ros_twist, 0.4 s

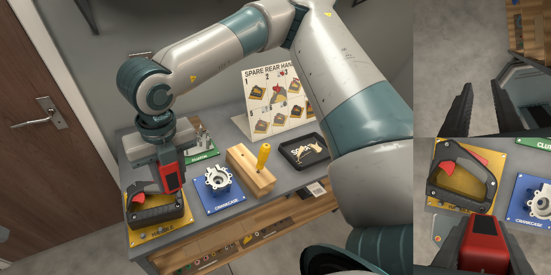R 399 -59 194, 0 -1 -100, 5 -100 1, 42. L 440 328 163, 0 0 -100, -2 -100 0, 29. Base. Head -24 44. Camera 128 -32 596, 66 -29 -70, -41 -91 0

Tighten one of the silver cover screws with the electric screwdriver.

right_twist: {linear: {x: -0.002, y: -0.001, z: -0.005}, angular: {x: 0.00, y: 0.00, z: 0.00}}
right_gripper: {position: 0.032}
left_twist: {linear: {x: 0.001, y: 0.000, z: 0.000}, angular: {x: 0.00, y: 0.00, z: 0.00}}
left_gripper: {position: 0.029}
cmd_vel: {linear: {x: 0.000, y: 0.000}, angular: {z: 0.000}}
head: {pan: 0.00, tilt: 0.00}
